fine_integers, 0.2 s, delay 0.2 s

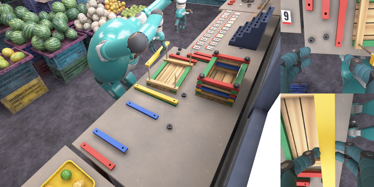R 339 -17 978, 0 1 -100, -100 6 0, 22, tips 0 -20 145, 12 20 146, -12 20 146. L 394 254 1020, 0 0 -100, -15 -99 0, 61, tips 0 40 145, 12 -39 147, -12 -39 147. Base. Camera 745 -940 1585, -39 61 -69, 89 45 -10
33910,-1749,97772,-21460,22837,62,2214,0,-1964,14466,1151,1965,14609,-1151,1953,14609,39398,25410,101953,31317,-2350,-63,6138,0,3994,14497,1151,-3854,14673,-1151,-3855,14674,0,0,0

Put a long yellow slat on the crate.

33869,-1725,96175,-21473,22839,78,707,0,60,13645,1151,227,13957,-1151,215,13996,39380,25425,101979,31317,-2353,-61,6196,0,4018,14498,1152,-3914,14672,-1151,-3915,14673,-1,1,0
